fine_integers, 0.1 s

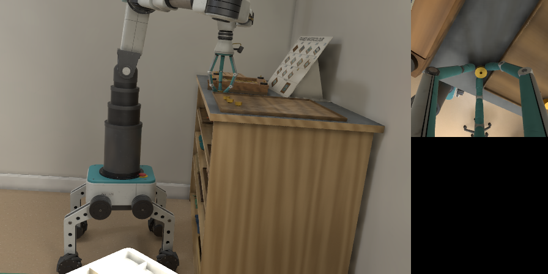R 375 -186 814, 0 0 -100, -19 -98 0, 24, tips 0 -17 200, 17 10 199, -16 9 200. Base. Camera -66 -1784 1016, 23 94 -23, 97 -22 8
37514,-18615,81388,-31258,2937,-7,2434,0,-1737,19968,1681,980,19942,-1647,924,19954,0,0,0

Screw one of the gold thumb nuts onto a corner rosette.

37509,-18590,81420,-31256,2936,-7,592,0,-1278,19973,1530,898,19963,-1240,782,19954,5,7,1
